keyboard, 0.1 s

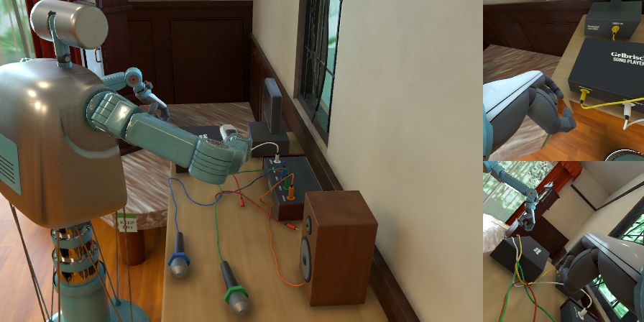R -50 689 1446, -12 78 61, -12 -63 77, 0, tips 21 44 80, 18 46 124, 6 44 74. L -326 766 1795, 12 87 -48, -58 -33 -74, 14, tips 17 -27 107, 17 -68 108, 7 -43 74. Base. Camera 862, 0 46 89, 100 -1 0

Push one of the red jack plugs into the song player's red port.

R> d5 s8 i1 q1 L> d5 r3 s6 i2 e4 l3 x1
